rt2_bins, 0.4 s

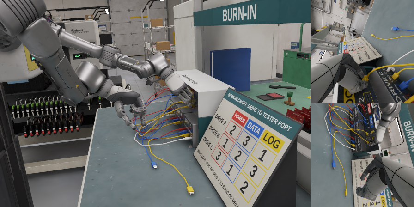R 508 -348 209, 35 -46 -82, 80 60 0, 14, tips 15 29 134, 17 72 135, 7 47 80, -11 43 71. L 747 -115 185, 58 4 -82, -4 100 2, 3, tips 16 -37 134, 17 -63 135, 7 -49 68, -11 -46 60. Base. Camera 459 -1206 523, 12 95 -28, 99 -15 -7

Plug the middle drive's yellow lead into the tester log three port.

0 129 128 128 128 128 128 219 128 128 128 128 128 128 128 128 128 128 128 128 121 128 129 130 127 132 255 128 127 128 127 128 129 128 128 128 128 128 128 128 128 128
